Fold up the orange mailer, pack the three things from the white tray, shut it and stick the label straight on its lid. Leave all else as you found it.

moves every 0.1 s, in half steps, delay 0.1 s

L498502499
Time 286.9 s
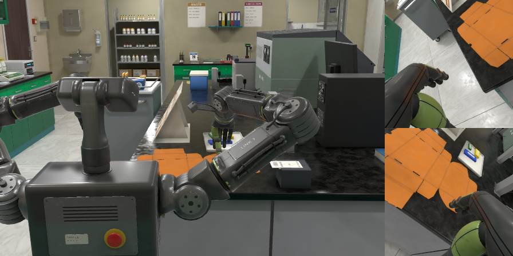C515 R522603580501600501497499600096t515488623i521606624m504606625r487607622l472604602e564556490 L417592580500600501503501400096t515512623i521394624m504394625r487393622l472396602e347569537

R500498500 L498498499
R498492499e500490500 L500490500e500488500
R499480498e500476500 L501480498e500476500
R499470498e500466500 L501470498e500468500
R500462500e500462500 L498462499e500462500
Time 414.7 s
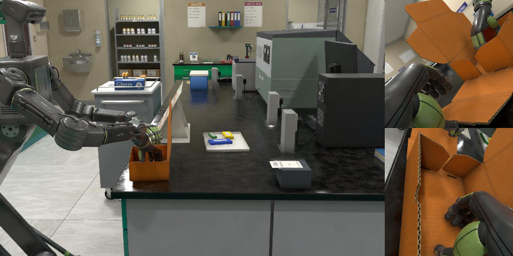C515 R454646648500600499541500591042t515517624i521576625m504572625r487576622l472578610e404584565 L450637715538580453451560563053t515488625i521419625m504420625r488420622l473417610e349604761

L485432465506506493500t500499500
L481430454506508491500e497470528
L480434443504508491500t501498499e502470523
L480442437504510493500
L487452432503510495500
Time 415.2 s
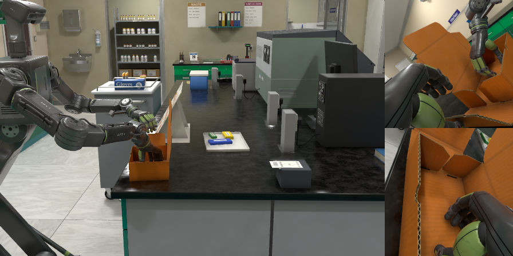C515 R454646648500600499541500591042t515517624i521576625m504572625r487576622l472578610e404584565 L445618703541579455460560569053t514488624i521419625m504420625r488420622l473417610e348596768

L497462427501508496500t501497500
L504472422501508498500
L508480423500508500500
L508492422500508500500t502498501
L508502423500508500500
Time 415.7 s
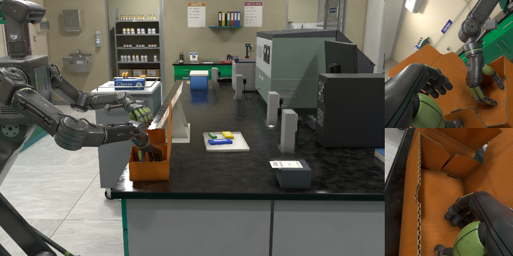C515 R454646648500600499541500591042t515517624i521576625m504572625r487576622l472578610e404584565 L445609683540579453467559573052t514486624i521419625m504420625r488420622l473417610e359597763

L507510436500506500500
L505512456498504499500t501499500
L501504496t501500500
L498492537500498500500
L496494569500494500500
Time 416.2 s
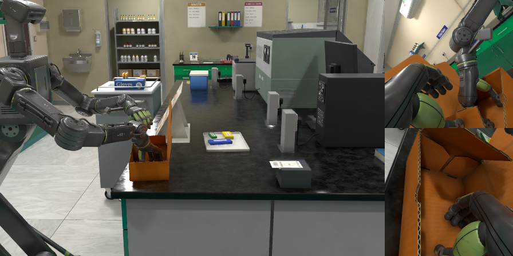C515 R454646648500600500541500591042t515517624i521576625m504572625r487576622l472578610e404584565 L446609673538579452470560574051t515485625i521419625m504420625r488420622l473417610e363599760

L494502585500492500500t501501500
L495514590500492500500
L495522588499492502500
L498526586499492502500e456488526
L500526585499494502500t499501500
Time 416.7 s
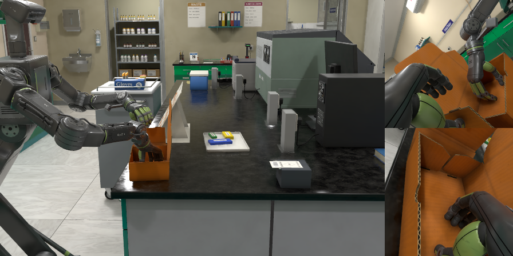C515 R454646648500600500541500591042t515517624i521576625m504572625r487576622l472578610e404584565 L444611696541579454465560572051t516486625i521419625m504420625r488420622l473417610e350595769

L500516587498502499500
L500508587497508497500
L502510585497512495500
L506518578497514495500
L513528553499512498500
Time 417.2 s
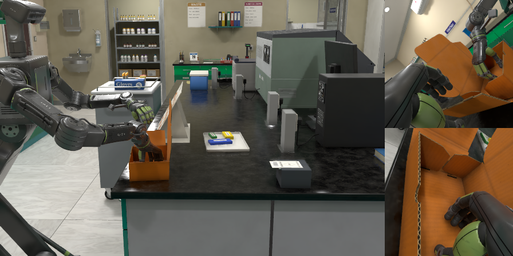C515 R454646648500600499541500591042t515517624i521576625m504572625r487576622l472578610e404584565 L443615720541577450470562572052t515487625i521419625m504420625r488420622l473417610e346596769

L519540524499508498500
L530556496499510498500
L538564481499510498500e556522461
L527542482499506498500
L510516494
